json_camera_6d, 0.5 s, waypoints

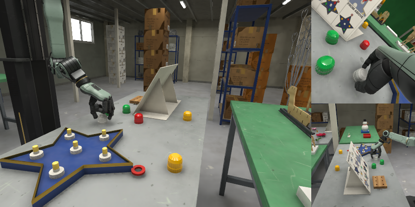R -254 59 814, -3 96 28, 99 6 -10, 30, tips 20 22 148, 20 91 150, 8 52 90, -13 48 80. Base. Camera 330, 3 -96 -28
{"arm": {"position": [-0.254, 0.059, 0.814], "rotation": [0.113, -0.278, 0.954, 0.993, 0.063, -0.099], "gripper": 0.030, "thumb": [0.020, 0.022, 0.148], "index": [0.020, 0.091, 0.150], "middle": [0.008, 0.052, 0.090], "ring": [-0.013, 0.048, 0.080]}, "base": [0.000, 0.000, 0.000]}

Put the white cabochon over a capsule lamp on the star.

{"arm": {"position": [-0.254, 0.062, 0.815], "rotation": [0.114, -0.275, 0.955, 0.993, 0.061, -0.101], "gripper": 0.009, "thumb": [0.020, 0.029, 0.148], "index": [0.020, 0.082, 0.150], "middle": [0.008, 0.052, 0.089], "ring": [-0.013, 0.048, 0.080]}, "base": [0.000, 0.000, 0.000]}
